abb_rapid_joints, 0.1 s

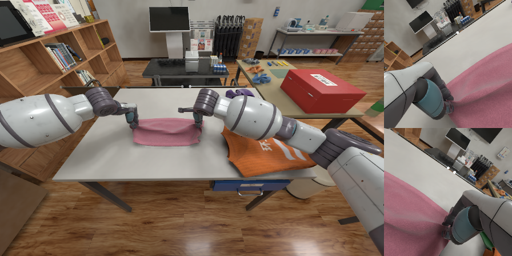R joints 92 35 -72 110 34 -86 70, 750 -35 856, 1 0 -100, 100 -2 1, 0, tips 22 44 154, 30 64 155, 6 64 153. L joints 98 65 -79 111 48 -61 55, 750 318 855, 1 0 -100, -100 -1 -1, 0, tips 19 -40 153, 28 -59 153, 6 -60 153. Torso joints 403. Base. Head 0 46. Camera 228 0 1355, 70 0 -72, 0 -100 0
T_ROB_R: MoveAbsJ [92.1,34.5,-71.9,109.9,33.5,-85.7,69.5], vmax, fine, tool0;
T_ROB_R: g_MoveTo 0.0;
T_ROB_R: Set_thumb [22.4,44.1,153.9];
T_ROB_R: Set_index [30.4,64.0,155.4];
T_ROB_R: Set_middle [6.1,64.0,153.3];
T_ROB_L: MoveAbsJ [98.3,64.7,-79.3,110.7,48.4,-60.6,55.4], vmax, fine, tool0;
T_ROB_L: g_MoveTo 0.0;
T_ROB_L: Set_thumb [18.9,-39.5,153.5];
T_ROB_L: Set_index [27.6,-58.9,153.5];
T_ROB_L: Set_middle [5.6,-59.9,152.7];
Set_torso [402.8];
Set_base [0.0,0.0,0.0];
Set_head [0.0,45.8];

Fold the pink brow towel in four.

T_ROB_R: MoveAbsJ [94.0,34.9,-71.9,111.0,34.4,-86.5,69.7], vmax, fine, tool0;
T_ROB_R: Set_thumb [25.1,74.2,141.8];
T_ROB_R: Set_index [28.7,42.8,146.2];
T_ROB_R: Set_middle [6.6,57.6,150.2];
T_ROB_L: MoveAbsJ [99.4,65.4,-78.5,111.9,48.4,-61.2,55.5], vmax, fine, tool0;
T_ROB_L: Set_thumb [24.2,-69.8,143.3];
T_ROB_L: Set_index [28.8,-42.0,146.1];
T_ROB_L: Set_middle [6.2,-54.1,149.7];
Set_base [0.0,-0.1,0.0];
